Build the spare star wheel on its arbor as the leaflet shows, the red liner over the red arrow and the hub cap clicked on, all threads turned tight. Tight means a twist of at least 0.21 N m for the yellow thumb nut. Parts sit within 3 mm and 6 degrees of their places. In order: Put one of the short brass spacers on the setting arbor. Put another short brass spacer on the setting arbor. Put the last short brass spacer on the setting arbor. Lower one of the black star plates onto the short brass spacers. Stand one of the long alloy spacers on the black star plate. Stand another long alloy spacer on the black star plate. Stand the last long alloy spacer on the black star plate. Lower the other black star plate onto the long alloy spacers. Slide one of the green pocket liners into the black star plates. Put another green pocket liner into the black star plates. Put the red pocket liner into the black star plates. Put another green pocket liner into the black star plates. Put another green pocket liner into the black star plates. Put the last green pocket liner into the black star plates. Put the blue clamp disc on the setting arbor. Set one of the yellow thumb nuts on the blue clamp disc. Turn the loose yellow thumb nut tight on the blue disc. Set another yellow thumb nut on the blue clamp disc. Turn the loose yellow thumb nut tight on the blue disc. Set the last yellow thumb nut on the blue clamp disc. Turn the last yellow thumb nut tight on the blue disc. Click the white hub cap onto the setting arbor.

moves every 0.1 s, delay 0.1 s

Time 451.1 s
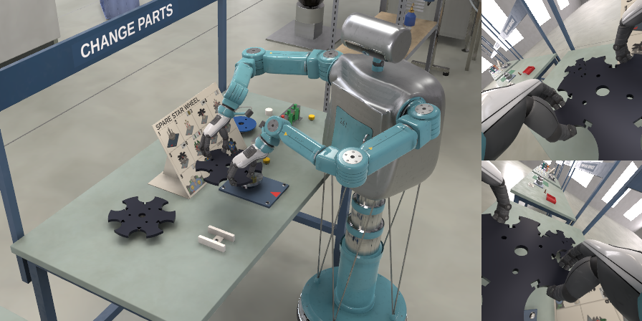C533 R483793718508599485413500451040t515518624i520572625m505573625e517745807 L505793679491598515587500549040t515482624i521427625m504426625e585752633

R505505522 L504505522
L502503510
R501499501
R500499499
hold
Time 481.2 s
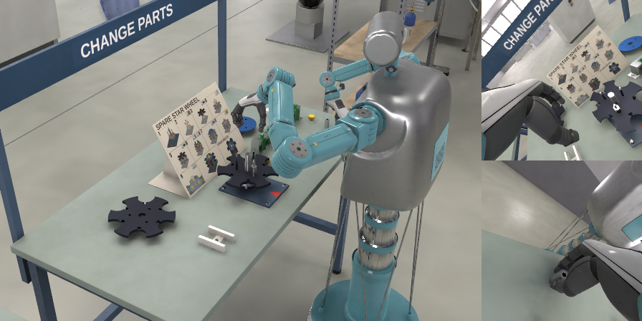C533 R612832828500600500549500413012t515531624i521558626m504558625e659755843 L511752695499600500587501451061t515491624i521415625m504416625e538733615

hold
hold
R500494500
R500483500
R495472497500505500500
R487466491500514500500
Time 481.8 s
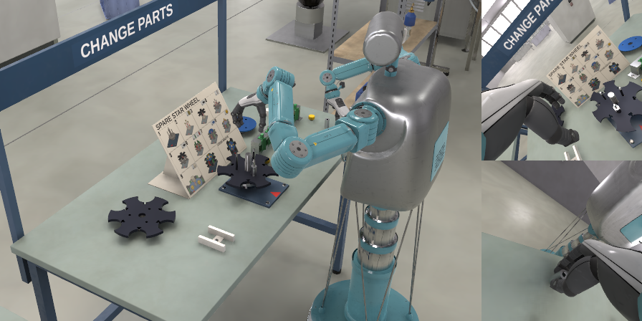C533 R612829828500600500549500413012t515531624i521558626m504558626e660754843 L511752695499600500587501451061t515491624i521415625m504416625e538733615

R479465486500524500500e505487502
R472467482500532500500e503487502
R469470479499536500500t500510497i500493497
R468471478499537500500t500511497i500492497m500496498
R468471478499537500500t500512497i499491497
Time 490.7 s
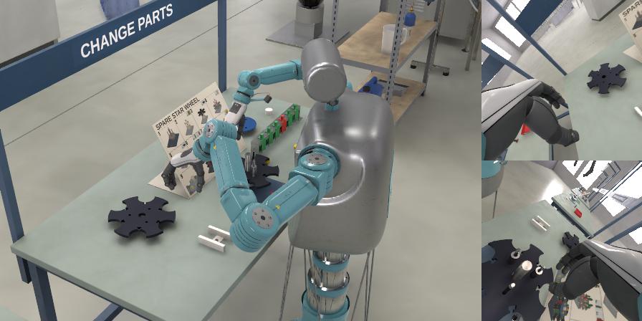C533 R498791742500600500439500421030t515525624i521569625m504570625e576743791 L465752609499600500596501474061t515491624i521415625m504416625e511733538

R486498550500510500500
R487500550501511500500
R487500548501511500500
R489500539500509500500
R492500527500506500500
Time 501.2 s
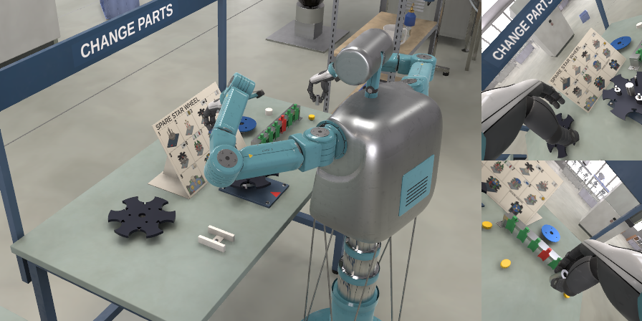C533 R581790818500600499413500550012t515533624i521558625m504561625e673742788 L486752686499600500571501429061t515491624i521415625m504416625e490732601

B496547499
B496553499
B495558500
B494562500
B494566499
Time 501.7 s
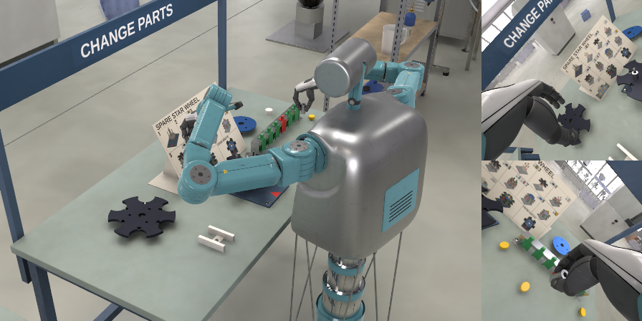C533 R564790797500600499413500550012t515533624i521558625m504561625e655742768 L468752666499600500570501429061t515491624i521415625m504416625e472732581

B494567499
B494567499
B494566499
B495564499
B495561499
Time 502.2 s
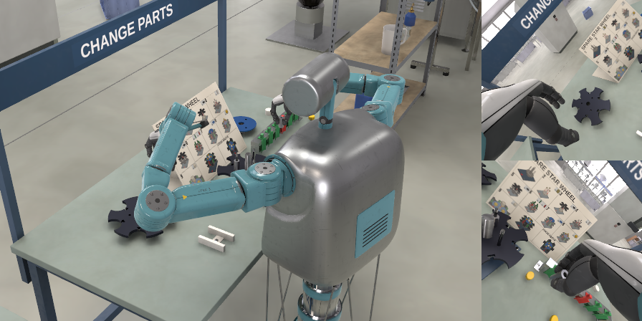C533 R540790769500600500414500550012t515533624i521558625m504561625e632742739 L444752637500600500570501429061t515491624i521415625m504416625e448732553

B495556499
B496550500
B496543500
B497535500
B498527499
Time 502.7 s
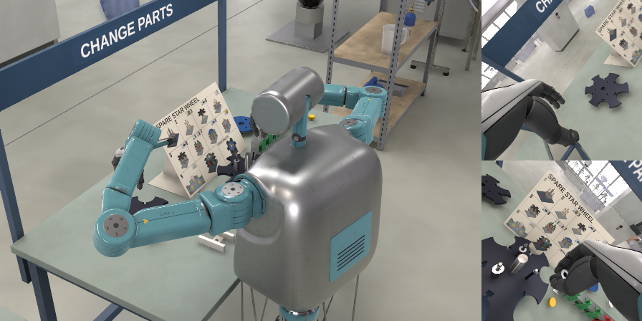C533 R521790746500600500414500551012t515533624i521558625m504561625e613742717 L424752615500600500570501429061t515491624i521415625m504416625e428732531

B498518500
B499509500
hold
hold
hold
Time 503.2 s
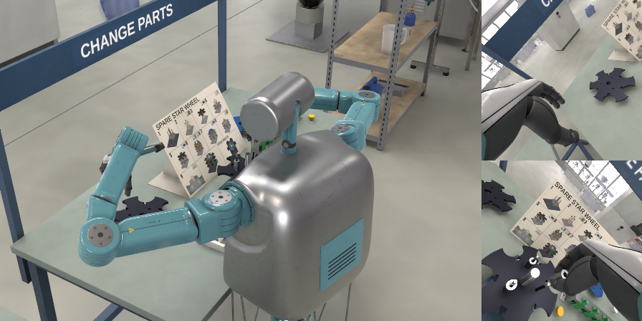C533 R515790739500600500414500551012t515533624i521558625m504561625e607742710 L419752608500600500570501428061t515491624i521415625m504416625e423732524

hold
R500500499
R500504500
R501508500
R501510500
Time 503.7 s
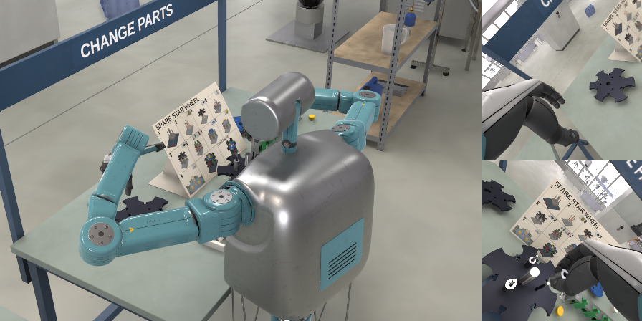C533 R516791740500600500414500551012t515533624i521558625m504561625e607742710 L419752609500600500570501428061t515491624i521415625m504416625e423732525

R501509500
R501506500
hold
hold
hold
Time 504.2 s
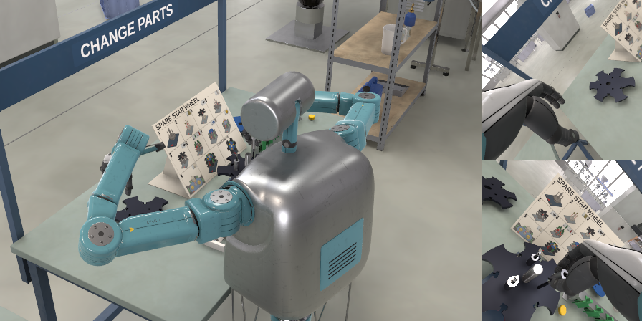C533 R516794740500600500414500551012t515533624i521558625m504561625e607743710 L419752609500600500570501428061t515491624i521415625m504416625e423732525

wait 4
R501501501
R501502502
R501503502
R500503501
R500504500
R500505499
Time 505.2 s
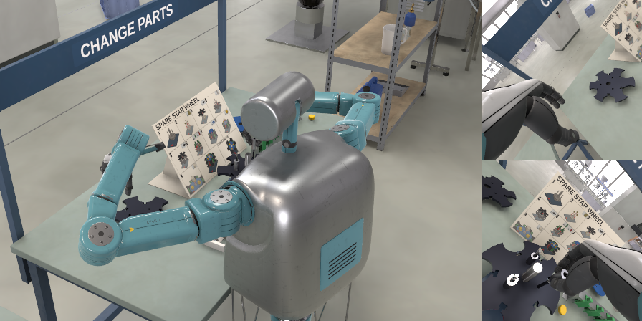C533 R516796740500600500414500551012t515533624i521558625m504561625e607743710 L419752609500600500570501428061t515491624i521415625m504416625e423732525

R500505500
R500503500
R500502500
hold
hold
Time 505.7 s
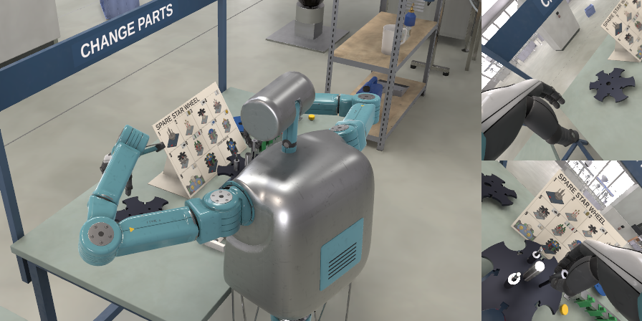C533 R516798740500600499414500551012t515533624i521558625m504561625e607744710 L419752609500600500570501428061t515491624i521415625m504416625e423732525

hold
R500505500
R500512500
R499521500
R499527500
R500527500
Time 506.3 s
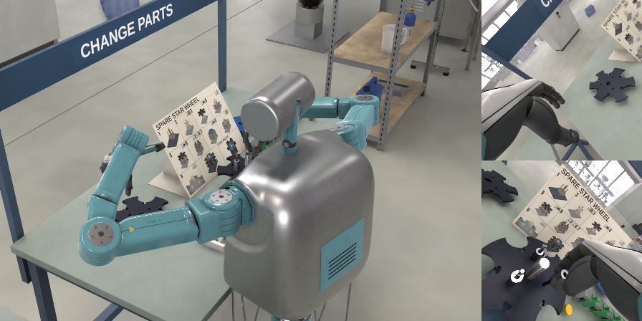C533 R516804740500600499414500551011t515533624i521558625m504560625e607745710 L419752609500600500570501428061t515491624i521415625m504416625e423732525

R500524501
R500516500
R500509500t500508498i500496499m500496498
Rt500503500i500499500m500499500
Rt500499500i500501500m500501500
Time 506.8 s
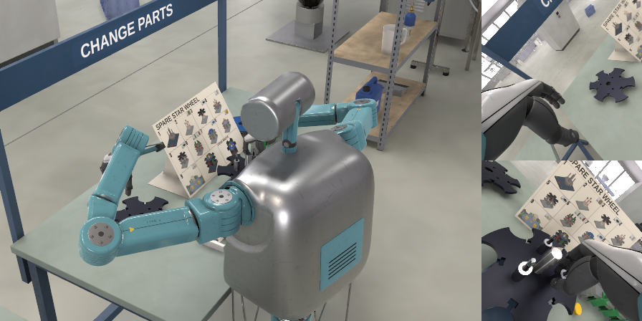C533 R516813740500600500414500551012t515533624i521558625m504560625e606749710 L419752609500600500570501428061t515491624i521415625m504416625e423732525

Rt500499500i500501500m500502500
Rt500498500i500502500m500502500
Rt500498500i500502500m500502500
Rt500495500i500507500m500505500
hold
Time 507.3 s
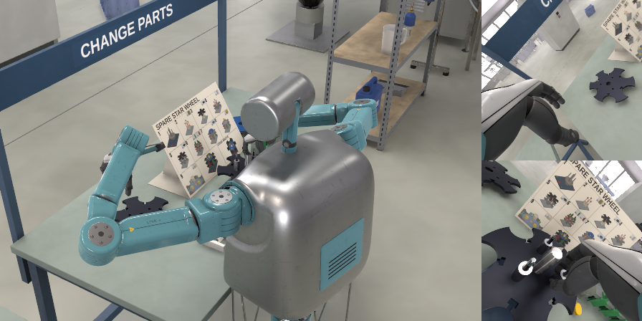C533 R516813740500600500414500551018t515530624i521561625m504563625e606749710 L419752609500600500570501428061t515491624i521415625m504416625e423732525

Ri500505500
hold
Ri500501500m501501500
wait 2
R500490500 L498514509502496499500t500502500i500498500m500498500
R500478500 L495530519503493497500
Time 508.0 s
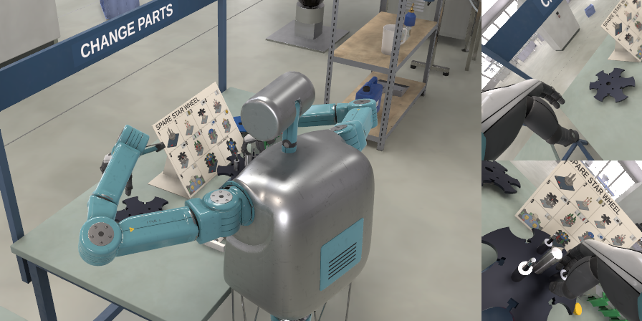C533 R516813740500600500414500551027t515526624i521567625m504568625e606749710 L419752609500600500570501428061t515491624i521415625m504416625e423732525

R499464501 L493540526503494497500
R497457499t500497500i500503500m500503500 L492543529503495498500
R484464491t500492500i500509500m500508500 L493545530503495498500
R470478483499500500500t500487500i500513500m500513500e477496509 L493546530503496498500
R459488478498500501500t500484500i500515500m500515500 L492546531502496499500
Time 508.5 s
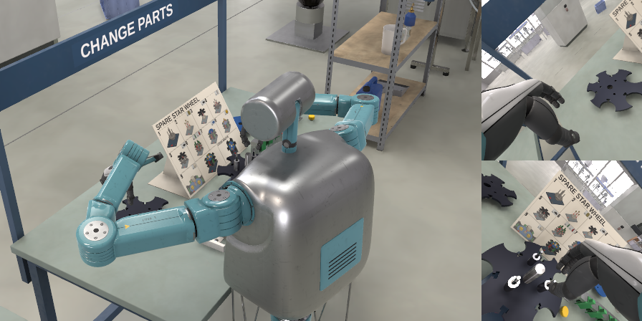C533 R513796739500600500414500551033t515523624i521571625m504571625e605745710 L416772622504600505577500436064t515493624i521414625m504414625e419740533

R455492476498500501500 L492545531502496499500
R455494475497500502500i500506500 L493545530503496499500e497519524
R455495476497500503500 L493545530503496499500
R456504476496500503500 L492545530503495499500
R457514477496500502500e461509500 L492546530503495498500
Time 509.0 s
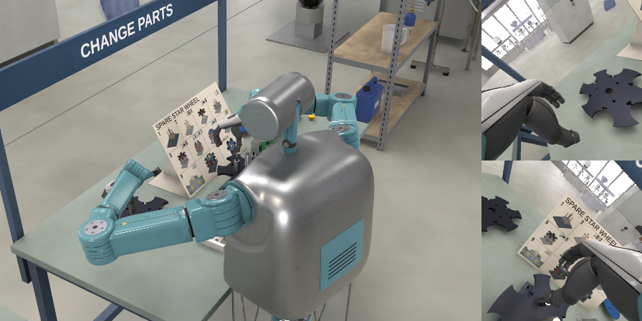C533 R490791726497600495414500551064t515507624i521586625m504586625e586746715 L412796638506599509581500442064t515493624i521414625m504414625e417750546

R458521478497500502500e462512497 L492546531503496499500
R459522478498500502500e461513495 L493543530503496499500
R459524477498500501500e461514492 L494536524502496499500
R459524477499500501500e460514489 L495526517
R459523477499500502500e461514486 L497513509501499500500
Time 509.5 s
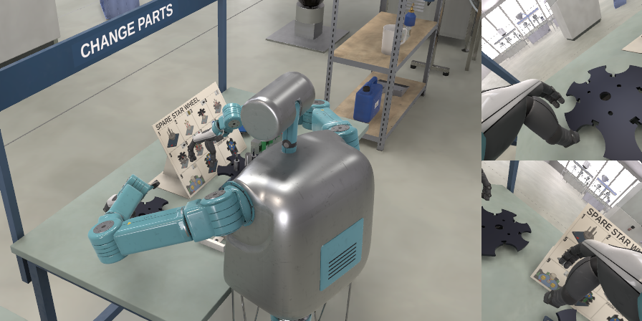C533 R468801714495599489414501551064t515507624i521587625m504586625e565753713 L409819654509599514586500448064t515493624i521414625m504414625e420762561

R459523477499500502500
R459523477499500501500
R459523478499500501500
R459523478499500502500
R461522478499500502500
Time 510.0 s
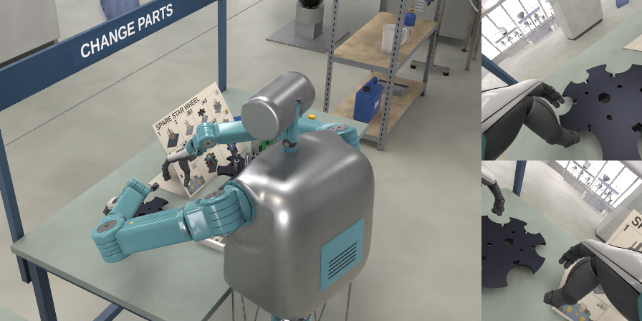C533 R445814702493599487414501551064t515507624i521587625m504586625e543760704 L408822656509599515586500449064t515493624i521414625m504414625e421764563

R468518482499500501500
R477512488
R488506495
hold
hold
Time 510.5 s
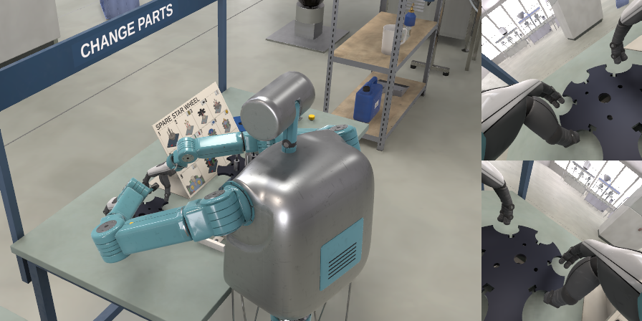C533 R431822694492599485414500551064t515507624i521587625m504586625e528764691 L408822656509599515586500449064t515493624i521414625m504414625e421764563

hold
R500503500 L500504500
R500508500 L500508500
R501514500 L501514500
R501517500e499505497 L501517500
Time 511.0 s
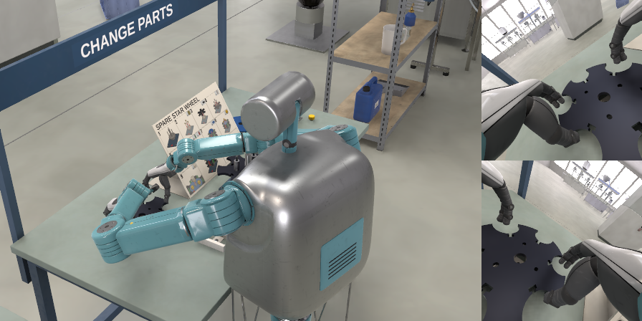C533 R431823694492599486414500551064t515507624i521587625m504586625e528764691 L408824656509599515586500449064t515493624i521414625m504414625e421765563

R501515501e499504497 L501515500
R500510501e499503497 L500510501
R500505500 L500505500
hold
L500500500
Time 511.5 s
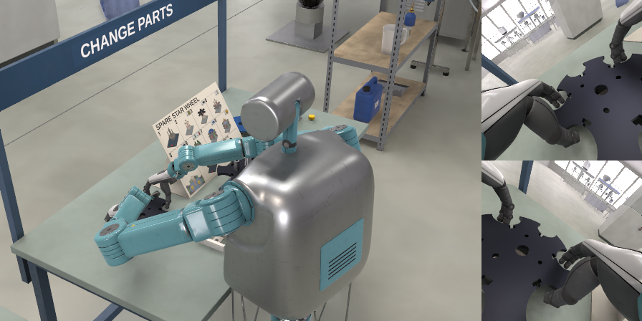C533 R431830694492599486414500551064t515507624i521587625m504586625e528767689 L408830656509599515586500449064t515493624i521414625m504414625e423768564

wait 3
Rt500506500i500495500m500495500 Lt500495500i500505500m500505500
hold
Ri500495500m500495500 Lt500495500i500505500m500505500
Rt500504500i500495500m500495500 Lt500496500i500505500m500505500
Rt500504500i500495500m500495500 Lt500496500i500505500m500505500
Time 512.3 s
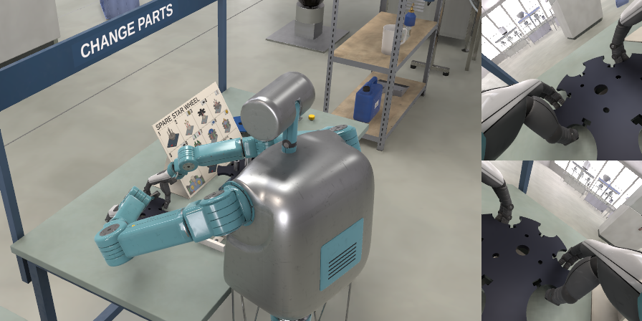C533 R431830694492599486414500551054t515512624i521582625m504581625e528767689 L408830656509599515586500449055t515488624i521418625m504419625e423768564

Rt500504500i500495500m500495500 Lt500496500i500505500m500505500
Rt500504500i500495500m500495500 Lt500496500i500505500m500505500
Rt500504500i500501500m500495500 Lt500496500i500505500m500505500
Rt500501500i500499500m499500500 Lt500501500i500501500m499500500
Rt501512498i500492499m500497499 Lt501489498i500507499m500502499
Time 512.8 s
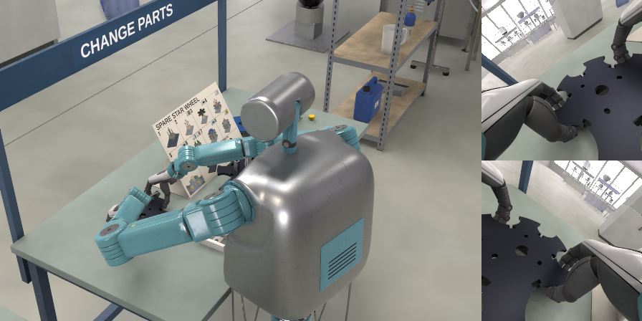C533 R431830694492599486414500551045t515516625i521577626m504575626e528767689 L408830656509599515586500449044t515484625i521425626m504426625e423768564

Rt502523495i499484497m500493498 Lt502477495i500514497m500506498
Rt503530492i499480495m500490497 Lt502469492i500519495m500510497
Lt502471492
Rt503530492i500480495m500488497 Lt502470492i499520495m500512497
hold
hold
R500500500
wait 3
R500495500 L500495500
R500486500 L500485500
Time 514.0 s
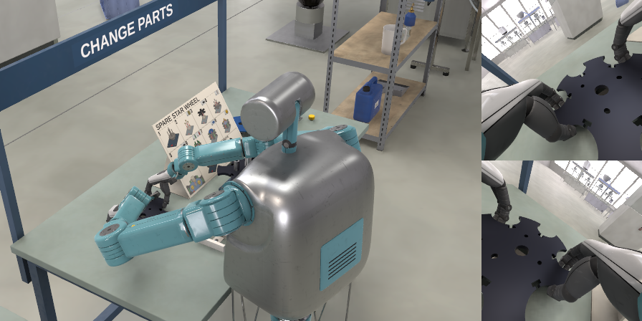C533 R431830694492599486414500551040t515518624i521574625m504574625e528767689 L408830656509599515586500449040t515482624i520427625m504426625e423768564

R501473499500501501500 L501473499
R504462496500502501500 L502463497501502500500
R508457492499503500500 L503457495500504500500e492479491
R510456490499504500500 L503456494500505500500e492477490
R511457489500505500500 L504457493500505500500e493479490
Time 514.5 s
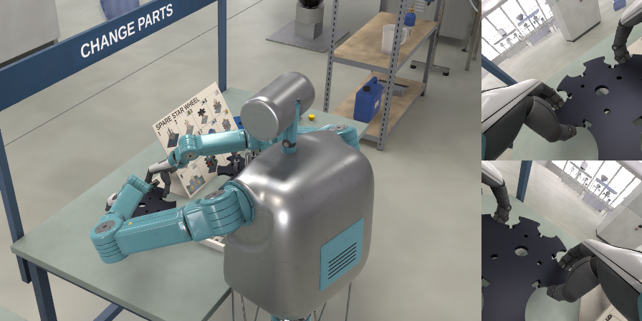C533 R433815693491598485415500553041t515518624i521574625m504574625e531761695 L409816655509598515585500447040t515482624i520427625m504427625e420762561

R511457488500506500500 L504457492500505500500e494481490
R511457488500506499500t502531491e502479509 L504457492500505500500e495481491
R511457488500505499500e501477507 L504457493500505500500e496480492
R510462489500504500500e500481505 L504463494500505500500
R507471492500503500500e500486503 L503472495500504500500
